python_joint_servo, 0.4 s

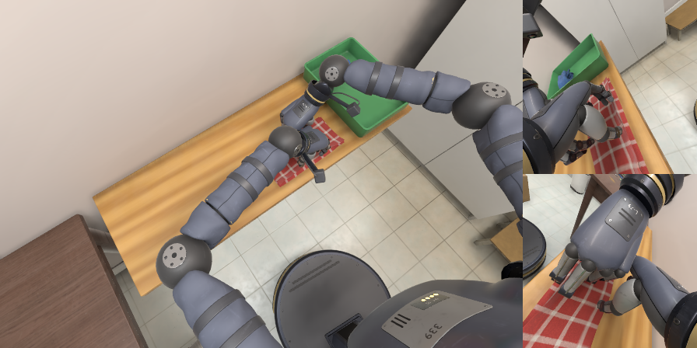R joints 79 27 -90 66 118 -65 -69, 590 -74 42, 0 0 -100, -14 99 0, 54, tips 15 12 125, 24 81 126, 6 81 126, -10 40 66, -21 39 59. L joints 76 18 -89 87 86 -50 -16, 509 -80 43, 0 0 -100, -15 99 0, 54, tips 15 -12 124, 23 -81 126, 6 -81 125, -10 -40 66, -21 -39 59. Torso joints 641. Base. Camera 303 191 751, 31 -16 -94, -48 -88 -1
right.servo_j([1.383, 0.465, -1.568, 1.145, 2.051, -1.130, -1.197])
right.gripper.move(0.054)
right.move_thumb(0.015, 0.012, 0.125)
right.move_index(0.024, 0.081, 0.126)
right.move_middle(0.006, 0.081, 0.126)
right.move_ring(-0.010, 0.040, 0.066)
right.move_little(-0.021, 0.039, 0.059)
left.servo_j([1.321, 0.314, -1.546, 1.515, 1.508, -0.879, -0.282])
left.gripper.move(0.054)
left.move_thumb(0.015, -0.012, 0.124)
left.move_index(0.023, -0.081, 0.126)
left.move_middle(0.006, -0.081, 0.125)
left.move_ring(-0.010, -0.040, 0.066)
left.move_little(-0.021, -0.039, 0.059)
torso.move(0.641)
base.move(0.000, 0.000, 0.000)

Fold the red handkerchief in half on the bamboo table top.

right.servo_j([1.328, 0.440, -1.563, 1.098, 2.036, -1.109, -1.243])
right.move_index(0.024, 0.082, 0.126)
right.move_middle(0.006, 0.082, 0.126)
right.move_ring(-0.010, 0.041, 0.065)
right.move_little(-0.022, 0.039, 0.060)
left.servo_j([1.282, 0.296, -1.582, 1.471, 1.498, -0.827, -0.319])
left.move_ring(-0.010, -0.041, 0.066)
